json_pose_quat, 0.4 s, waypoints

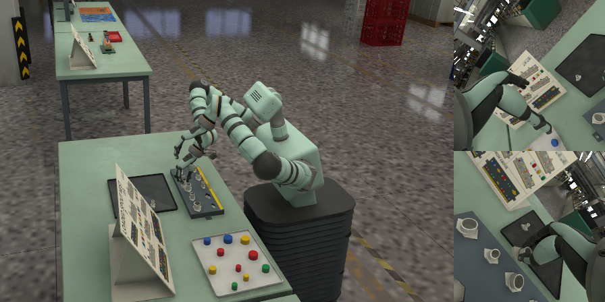R 501 -47 93, 1 0 -100, 99 14 1, 12, tips 13 26 105, 17 50 105, 3 51 105. L 523 122 302, 0 0 -100, -100 0 0, 81, tips 13 10 103, 18 -89 104, 3 -90 105. Base. Camera 909 1563 1056, -31 -84 -44, -95 32 4
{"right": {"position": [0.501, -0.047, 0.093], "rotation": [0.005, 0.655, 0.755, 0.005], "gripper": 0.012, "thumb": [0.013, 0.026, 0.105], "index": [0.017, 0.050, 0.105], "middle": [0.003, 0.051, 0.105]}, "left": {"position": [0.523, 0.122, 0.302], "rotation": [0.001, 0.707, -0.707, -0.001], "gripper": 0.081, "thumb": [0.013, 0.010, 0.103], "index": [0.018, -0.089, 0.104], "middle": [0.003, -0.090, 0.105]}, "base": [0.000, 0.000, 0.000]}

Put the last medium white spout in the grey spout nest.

{"right": {"position": [0.413, -0.017, 0.074], "rotation": [0.002, 0.677, 0.736, 0.000], "gripper": 0.000, "thumb": [0.013, 0.036, 0.102], "index": [0.017, 0.044, 0.104], "middle": [0.003, 0.047, 0.104]}, "left": {"position": [0.522, 0.122, 0.302]}}
